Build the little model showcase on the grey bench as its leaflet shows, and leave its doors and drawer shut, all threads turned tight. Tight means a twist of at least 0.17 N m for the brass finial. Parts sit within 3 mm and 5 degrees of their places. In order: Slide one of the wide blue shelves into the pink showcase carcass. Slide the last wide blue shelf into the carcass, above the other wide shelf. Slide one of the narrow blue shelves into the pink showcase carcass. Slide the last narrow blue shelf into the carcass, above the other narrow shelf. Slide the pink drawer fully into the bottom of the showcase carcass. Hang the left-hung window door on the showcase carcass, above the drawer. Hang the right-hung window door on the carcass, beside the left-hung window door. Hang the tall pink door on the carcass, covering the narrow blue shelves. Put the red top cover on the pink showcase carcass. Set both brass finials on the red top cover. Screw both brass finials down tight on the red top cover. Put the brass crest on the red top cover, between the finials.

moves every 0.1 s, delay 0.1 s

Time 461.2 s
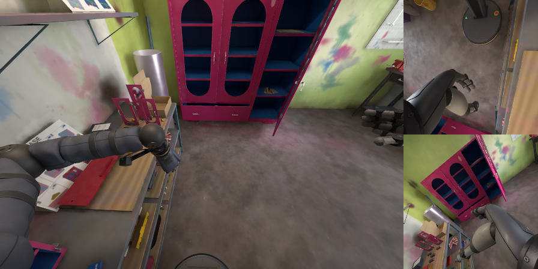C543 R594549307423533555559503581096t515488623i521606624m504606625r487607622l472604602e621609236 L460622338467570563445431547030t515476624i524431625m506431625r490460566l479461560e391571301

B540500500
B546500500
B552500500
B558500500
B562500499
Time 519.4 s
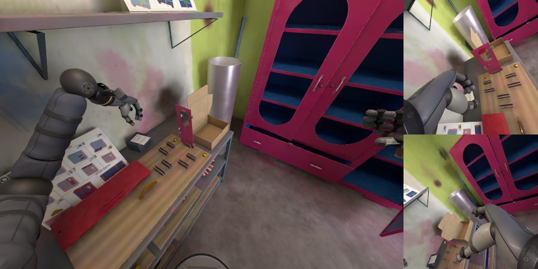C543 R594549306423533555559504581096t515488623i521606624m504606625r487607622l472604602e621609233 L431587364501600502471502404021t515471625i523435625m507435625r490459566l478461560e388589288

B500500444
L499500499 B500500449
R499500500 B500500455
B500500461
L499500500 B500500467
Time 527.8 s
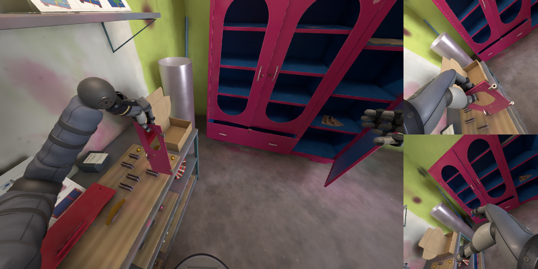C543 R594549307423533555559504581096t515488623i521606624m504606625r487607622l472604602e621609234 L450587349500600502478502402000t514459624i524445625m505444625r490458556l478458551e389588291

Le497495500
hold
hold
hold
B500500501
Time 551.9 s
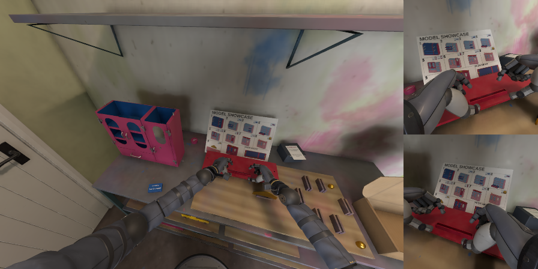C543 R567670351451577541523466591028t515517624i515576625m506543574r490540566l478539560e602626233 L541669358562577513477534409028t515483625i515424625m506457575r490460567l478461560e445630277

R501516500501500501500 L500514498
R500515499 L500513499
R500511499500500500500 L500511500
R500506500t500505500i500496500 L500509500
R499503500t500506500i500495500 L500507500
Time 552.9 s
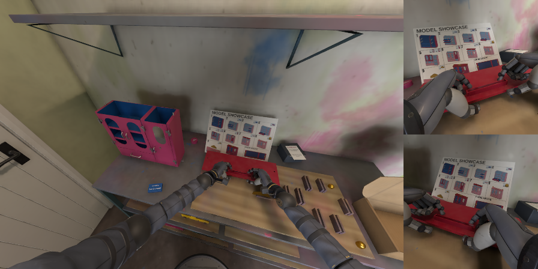C543 R567677351451577541523466591016t515525625i515569626m506543574r490540566l478539560e604625235 L541677357562577513477534409026t515482625i515424625m506457575r490460567l478461560e448630276

Rt501513497i502487497m500500499r500500499l500500499 Lt500494500i500505500
Rt502526491i504474491m500500497r500500497l501500497 Lt500495500i500506500
Rt504535485i506465484 Lt500495500i500506500
Rt503534486m500500497r500500497 Lt500495500i500506500
Rt503534486i506464484m500500497r500500497l500500498 Lt500498500i500501500
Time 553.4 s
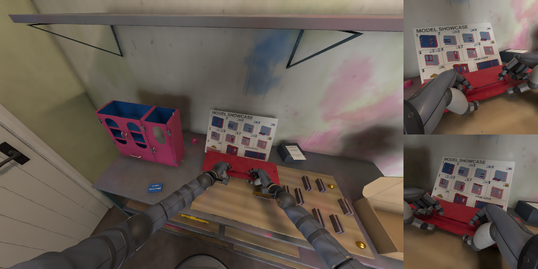C543 R567677350451577541523466591012t516528624i515567625m506543571r490540563l479539557e604625235 L541677357562577513477534409015t515474625i515430626m506457575r490460567l478461560e448630276

Rm500500497l500500498 Lt501487496i502515496m500500498r500500498l501500499
Rm500500497r500500497l500500498 Lt503474491i504528490m500500497r500500497l501500497
Rm500500497r500500497l501501498 Lt504465484i506537483m500500497
Lt503466485m500500497r500500497l501500497
Rm500500497r500501497l500501498 Lt503466485m500500497r500500497l501500497
Lm500500497r500500497
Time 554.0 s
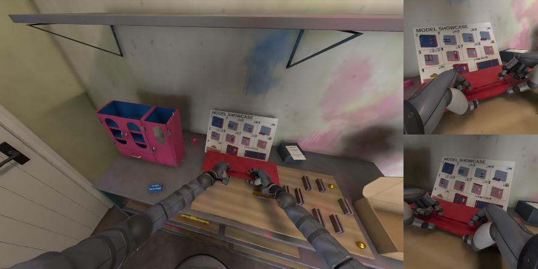C543 R567677350451577541523467591012t516528624i516567625m506543566r491540559l479540553e604625235 L541677357562577513477534409012t516471624i515432625m506456571r490460563l479461556e448630276

Li507536484m500500497r500500497l500500498
Rt502534485m500501498r499501499l500501499 Lm500500497r500500497l500500498
hold
Lm500500497r500499498l500499498
Rr500502499l500500499
R500497500 L500497500
R500494500 L500494500t503467486m500499498r500499499l500499499
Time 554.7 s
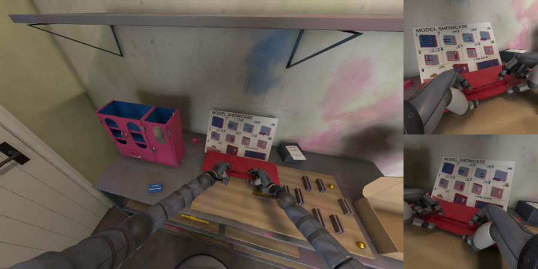C543 R567677350451577540523467591013t516528624i516567626m506544563r490543556l478542551e604625235 L541677357562577512477533409012t516471624i515432625m506456565r490459558l479460552e448630276

R499490500 L499490500
R498485499 L498485499
R496479498 L496479498t502466485r499499499l500499499
R493473496 L493473497
R489469495 L489468496500500499500
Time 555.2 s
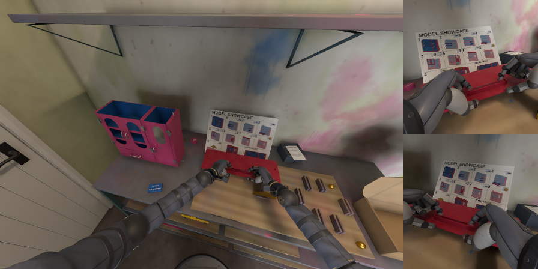C543 R565668350451577540523467591013t516528624i515568626m506544563r490543556l478542551e601626231 L539668356562578512477533408012t515471624i515432625m506455563r490458556l478458551e443630276

R485465494500501500500 L485465495i507537483r500499499
R482462494 L482462495499501500500e473495506
R481459494500500500500 L481460495e472492508
R483458496499500500500 L483458496500500500500e477492508
R486458498 L485458497
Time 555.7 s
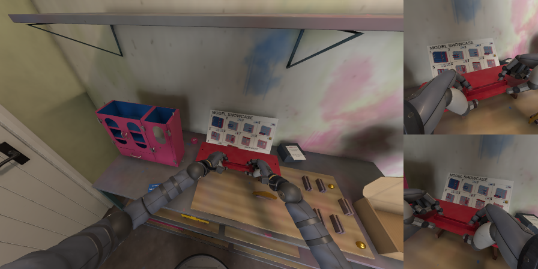C543 R558650347451578539524469592013t516528624i515567626m506544563r490543556l478542551e595630228 L532651354562578510476531408012t515471624i515432625m506455563r490457556l478458551e433628278

R489457501500499500500 L489456500500499499500
R491456503500498500500 L490457502499498500500
R493457506500497500500 L491457504500498500500
R492458508501497500500e505495528 L491458506501498500500
R490458508502497500500e502496530 L489458506501497500500
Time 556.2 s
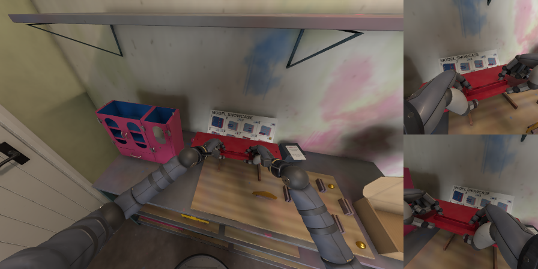C543 R552625350450578537521470593013t516528624i516567626m506544563r490543556l478542551e596630240 L525626355561578511479530407012t515471624i515432625m506455563r490457556l478458551e426622285

R488458507502496500500e502494531 L486459505501496500500
R486460507501496500500e501492533 L484459503502497499500
R485460507501497500500t501533486i506464483m500501500e498492534 L483460503502497499500
R483461505502497500500e496491534 L481461503502497500500
R481461505502497500500e495490534 L480462502502497500500
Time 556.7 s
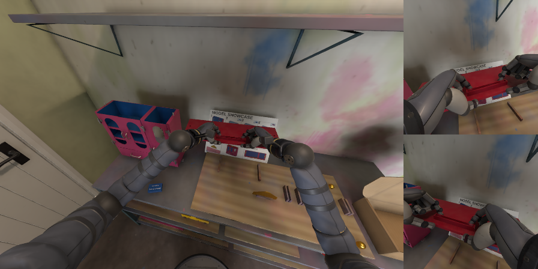C543 R544604354447578534515469594013t516528624i515567625m506545563r490543556l478542551e595626259 L517604358561578516485531406012t515471624i515432625m506455563r490457556l478458551e423616291

R481461505502497500500e493488535 L479461501502496500500
R481462504502497500500e491487535 L479462501502497499500
R482466503502497500500e491487531 L480466501502497499500
R485472502501497500500e492488526 L483472500
R489479501501498500500 L488479500501498500500t501467486
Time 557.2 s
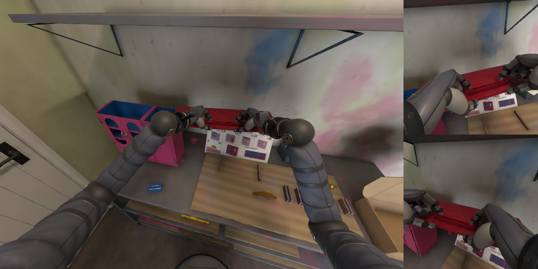C543 R534587356446577533510467594013t516528624i515567625m506545563r490543556l478542551e592620274 L508588359560577521490533406012t515471624i515432625m506455563r490457556l478458551e420610296

R494486500 L492486499
R498493499 L497493499
L499497499
hold
hold
hold
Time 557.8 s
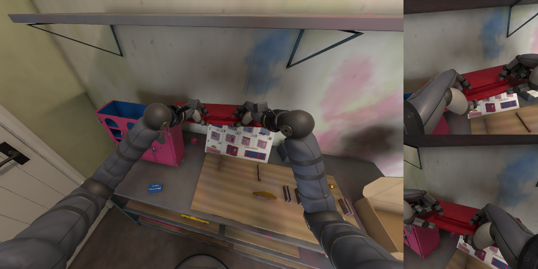C543 R532583357445577533509467594013t516528624i515567625m506545563r490543556l478542551e590617280 L505583359560577521491533406012t515471624i515432625m506455563r490457556l478458551e418606298

B500500497
R501498499 B500500492
B500500485
B500500478
L501498499 B500500472
B500500467
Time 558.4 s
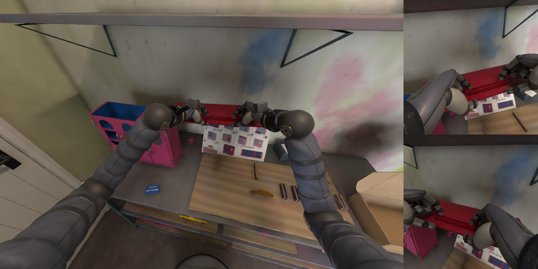C543 R532583357445577532509467594013t516528624i515567625m506545563r490543556l478542551e590617280 L505583359560577521491533406012t515471624i515432625m506455563r490457556l478458551e418607298

R502498498 B500500462
B500500456
L500498498 B500500451
B500500446
B500500442
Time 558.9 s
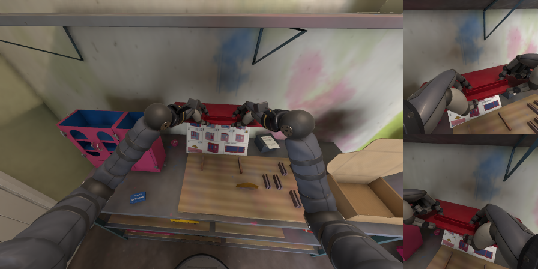C543 R532583357445577532509467594013t516528624i515567625m506545563r490543556l478542551e590617280 L505583359560577521491532406012t515471624i515432625m506455563r490457556l478458551e419607298

Rt500533486i507463482 B500500437
R501498498 B500500433
B500500429
R502498498 L500498498 B500500426
B500500423
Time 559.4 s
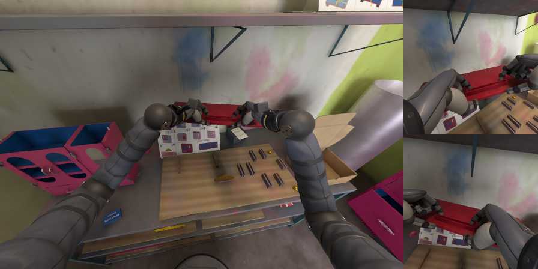C543 R532583357445577532509467594013t516528624i515567625m507545563r490543556l478542551e592617277 L505583359560577521491532406012t515471624i515432625m506455563r490457556l478458551e421607300

B500500421
B500500419
L499498499 B500500417
B500500416
B500500415
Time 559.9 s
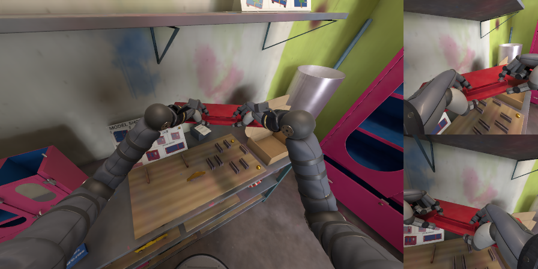C543 R532583357445577532509467594013t516528624i515567625m507545563r490543556l478542551e592617276 L506583359560577521491532406012t515471624i515432625m506455563r490457556l478458551e421607300

B500500414
B500500414
B500500415
B500500417
B500500418
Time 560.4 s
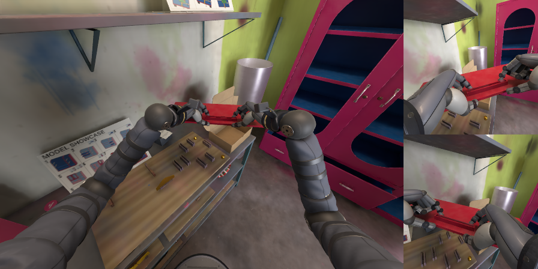C543 R532583357445577532509467594013t516528624i515567625m507545563r490543556l478542551e592617277 L506583359560577521491532406012t515471624i515432625m506455563r490457556l478458551e421607300

B500500420
B500500422
B500500425
B500500429
B500500432
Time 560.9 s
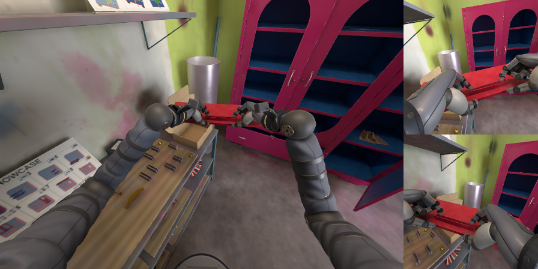C543 R532583357445577532509467594013t516528624i515567625m507545563r490543556l478542551e592617277 L506583359560577521491532406012t515471624i515432625m506455563r490457556l478458551e421607300

B500500436
L498498498501500501500 B500500440
B500500445
R499498498 B500500450
L497498499 B500500455
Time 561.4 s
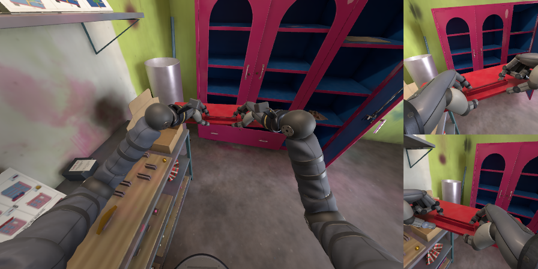C543 R532583357445577532509467594013t516528624i515567625m507545563r490543556l478542551e591617278 L506583359559578521491532406012t515471624i515432625m506455563r490457556l478458551e420606299

B500500460
B500500466
R500498499t499533487 B500500472
B500500477
B500500483
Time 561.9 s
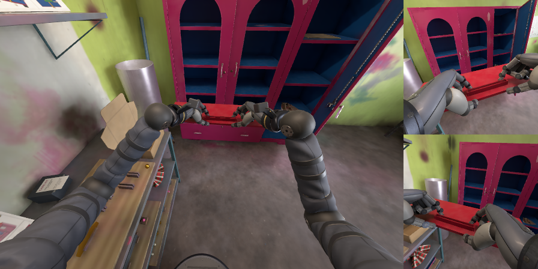C543 R532583357445577533509467594013t515528624i515567625m507545563r490543556l478542551e590617279 L505583359559578521491532406012t515471624i515432625m506455563r490457556l478458551e419606299

R499498499 L497498499 B500500490
B500500496
B496500499
B489500500
B481500500
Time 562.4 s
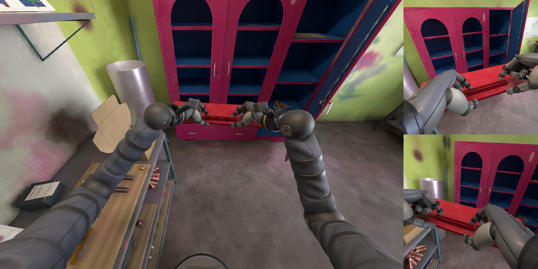C543 R532583357445577532509467594014t515527624i515567625m507545563r490543556l478542551e590617279 L505583359559578521491532406012t515471624i515432625m506455563r490457556l478458551e418606297

B472500500
L499496494 B464500501
B457500501
B451500500
B445500500
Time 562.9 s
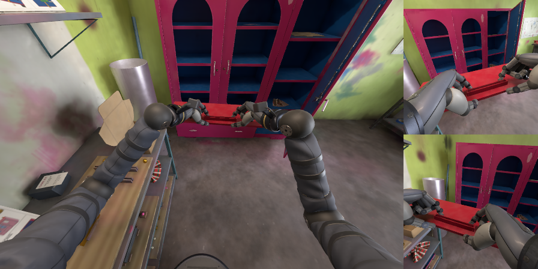C543 R532583357445577532509467594014t515527624i515567625m507545563r490543556l478542551e590617280 L505583359559578521491532406012t515471624i515432625m506455563r490457556l478458551e418606298

B440500500
B436500500
B433500500
B431500500
B430500500
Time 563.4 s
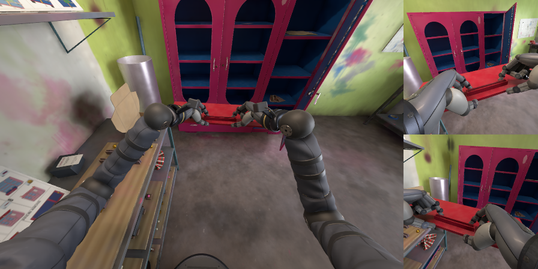C543 R532583357445577532509467594014t515527624i515567625m507545563r490543556l478542551e590617280 L505583359559578521491532406012t515471624i515432625m506455563r490457556l478458551e418606298

B430500501
B431500501
B433500500
B436500500
B440500500
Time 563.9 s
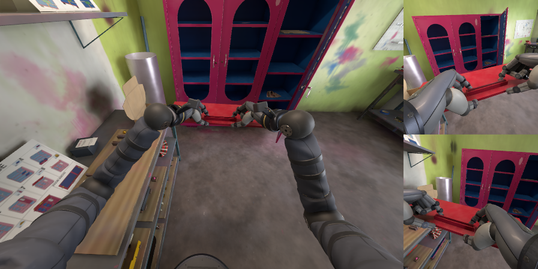C543 R532583357445577533509467594014t515527624i515567625m507545563r490543556l478542551e590617277 L505583359559578521491533406012t515471624i515432625m506455563r490457556l478458551e418606295

B445500500
B451500500
B458500500
B465500500
Lt500467486 B472500500
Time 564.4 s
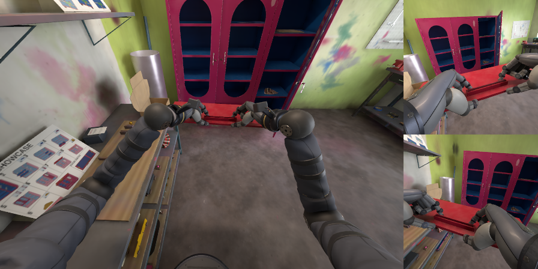C543 R532583357445577533509467594014t515527624i515566625m507545563r490543556l478542551e590617281 L505583359559578521491533406012t515471624i515432625m506455563r490457556l478458551e418606299

B480500500
B489500500
B497500501
B500500505
B501500512
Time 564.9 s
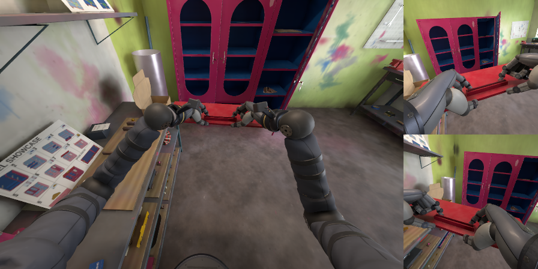C543 R532583357445577533509467594014t515527624i515566625m507545563r490543556l478542551e589617281 L505583359559578521491533406012t515471624i515432625m506455563r490457556l478458551e418606298

B500500520
B500500526
R498497497 B500500532
R499498498 L497498498 B500500539
B500500545
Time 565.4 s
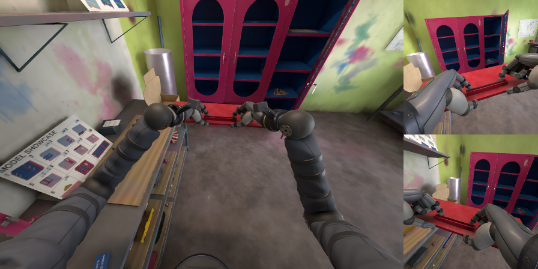C543 R531583357445577533509467594014t515527624i515566625m507545563r490543556l478542551e588617282 L505583359559578521491533406012t514471624i515432625m506455563r490457556l478458551e417606297

L498499500 B500500550
B500500555
R499497498501499500500 B500500561
B500500566
L497498499 B500500570
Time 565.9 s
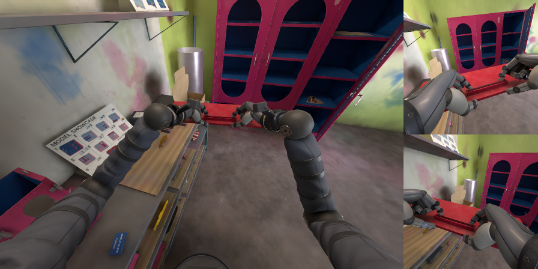C543 R531583357445577532509467594014t515527624i515566625m507545563r490543556l478542551e588617282 L505583359559578521491532406012t514471624i515432625m506455563r490457556l478458551e416606296

L498498499 B500500573
B500500576
B500500579
B500500581
R500498498 L498498498501499499500 B500500583
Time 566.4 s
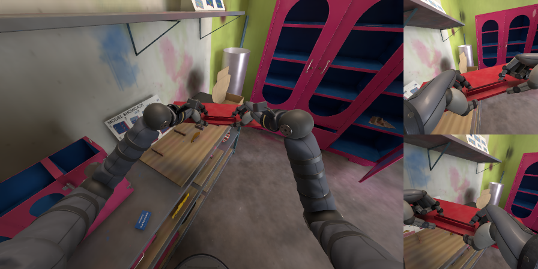C543 R531583357445577532509467594014t515527624i515566625m507545563r490543556l478542551e587617283 L504583359559578521491532406012t514471624i515432625m506455563r490457556l478458551e415606295

B500500584
L498498498501500500500 B500500584
B500500584
B500500584
B500500583
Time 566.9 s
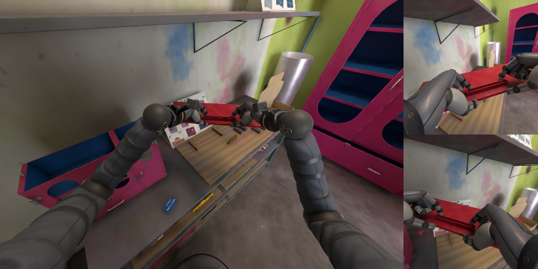C543 R531583357445577532509467594014t515527624i515566625m507545563r490543556l478542551e587617283 L504583359559578522492533406012t514471624i515432625m506455563r490457556l478458551e415606295

B500500580
B500500578
L500498499 B500500575
B500500572
B500500567
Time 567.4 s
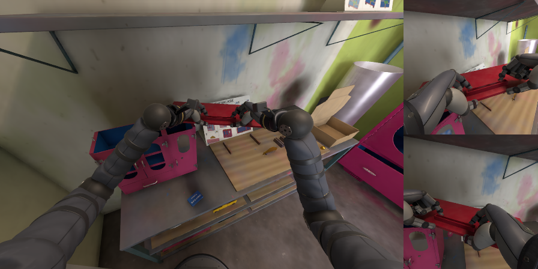C543 R531583357445577532509467594014t515527624i515566625m507545563r490543556l478542551e588617282 L504583359559578522492533406012t514471624i515432625m506455563r490457556l478458551e416606295

B500500563
R502498498 B500500558
B500500553
L500498498 B500500547
R502498498 B500500541
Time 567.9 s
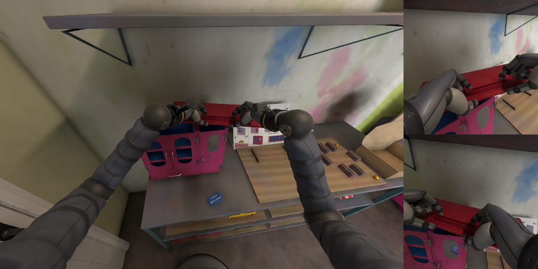C543 R531583357445577532509467594014t515527624i515566625m507545563r490543556l478542551e590617280 L505583359559577522492533406012t514471624i515432625m506455563r490457556l478458551e418606297

B500500535
L500498499 B500500529
R502498498 B500500522
L500498499 B500500515
R503498498 L501498499 B500500508
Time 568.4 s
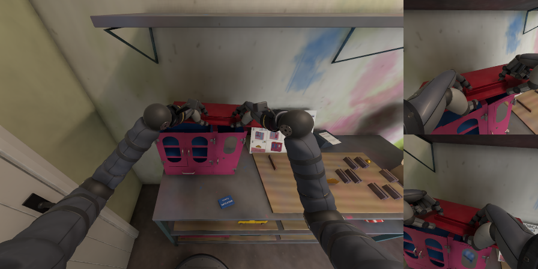C543 R531583357445577532509467594014t515527624i515566625m507545563r490543556l478542551e590617280 L505583359559577522492533406012t514471624i515432625m506455563r490457556l478458551e418606297

hold
hold
hold
Rt501535486
hold
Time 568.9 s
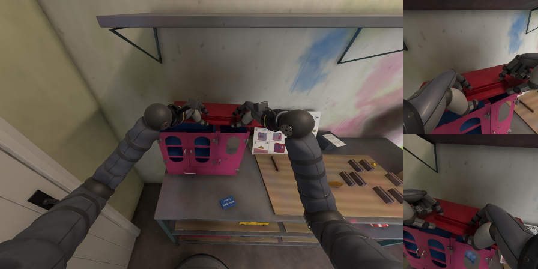C543 R531583357445577532509467594014t515527624i515566625m507545563r490543556l478542551e590617280 L505583359559578522492533406012t514471624i515432625m506455563r490457556l478458551e418606298

hold
hold
R497499498 L497499498
R493499498500499500500 L493499497500499500500
R487500499501498500500 L486501497500498500500
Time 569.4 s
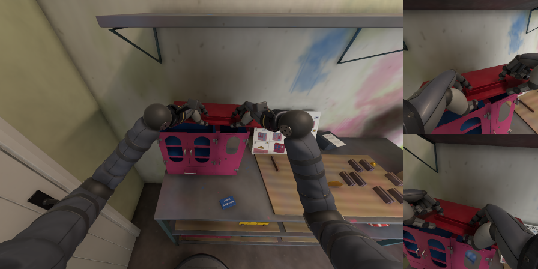C543 R530583357445577531508468594014t515527624i515566625m507545563r490543556l478542551e589617280 L504583359559578522492532406012t514471624i515432625m506455563r490457556l478458551e417607297

R482502501501497500500 L481503497501497499500
R477505501501496499500 L476505498502497499500t503467486i507537482
R475506502502496499500e485505503 L474506498502497500500
R477507502502497500500 L476507499501497500500
R481506501 L480506499501498500500
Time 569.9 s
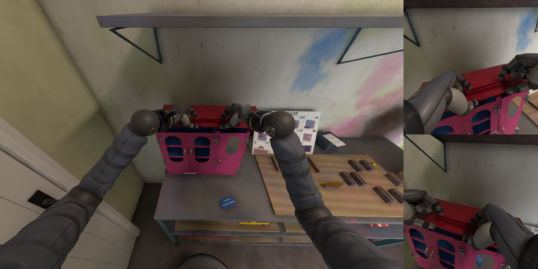C543 R518586358443577529502467594014t515527624i515566625m507545563r490543556l478542551e583618282 L492587359558577526498533406012t514472624i515433625m506455563r490457556l478458551e409609290

R487504500501498500500 L486504499502498500500
R492502500 L491502499
hold
R500499499
hold
hold
